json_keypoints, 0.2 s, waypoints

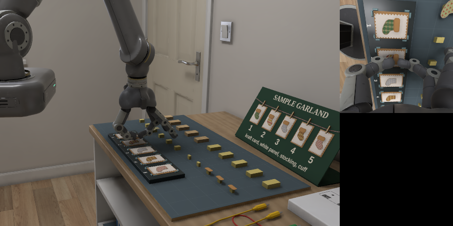R 408 139 37, 1 11 -99, 97 26 4, 5, tips 0 -16 158, 30 114 165, 0 12 160, -30 115 165. Base. Camera 334 -977 427, 15 95 -26, 99 -15 2
{"arm": {"points": [406.5, 126.0, 156.7, 395.5, 135.9, 36.9, 419.6, 142.3, 37.9], "thumb": [0.0, -15.8, 158.1], "index": [30.3, 114.1, 165.2], "middle": [0.0, 12.4, 159.8], "ring": [-30.3, 115.4, 164.6]}, "base": [0.0, 0.0, 0.000]}

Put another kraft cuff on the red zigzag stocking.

{"arm": {"points": [406.4, 125.2, 151.6, 397.3, 135.5, 31.9, 417.4, 141.0, 32.7], "thumb": [0.0, -14.5, 157.2], "index": [30.3, 113.3, 165.4], "middle": [0.0, 9.7, 158.4], "ring": [-30.3, 114.7, 165.2]}}
